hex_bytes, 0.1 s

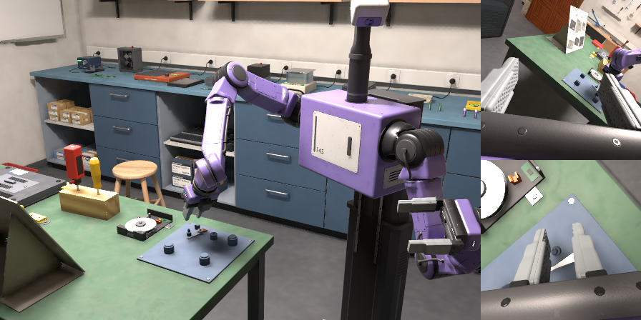R -147 633 1284, -32 84 44, 86 5 52, 28. L 333 441 837, -99 7 9, 6 -36 93, 94. Base. Camera 698, 0 34 94, 100 0 0

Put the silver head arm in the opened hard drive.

7D08127D691B877659B32800800800800800800000800800800
